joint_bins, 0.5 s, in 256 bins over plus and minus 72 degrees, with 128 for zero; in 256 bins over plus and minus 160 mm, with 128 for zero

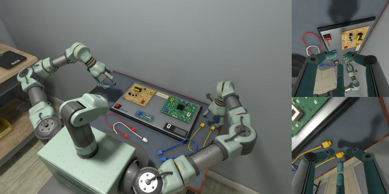R joints 101 42 -105 71 -112 104 -117, 592 -336 900, 0 0 -100, 37 -93 0, 35, tips 0 -26 147, 22 13 147, -22 13 147. L joints 96 66 -74 111 -95 91 43, 470 244 1030, 22 -53 -82, 92 38 1, 35, tips 0 26 146, 22 -13 147, -22 -13 147. Torso joints 278. Base. Camera -172 -312 1744, 63 33 -71, 47 -88 1

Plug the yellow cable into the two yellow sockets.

123 131 128 129 127 122 130 64 128 128 128 128 128 128 128 128 128 128 128 128 128 128 128 128 65 128 128 128 128 128 128 128 128 128 128 128 128 128
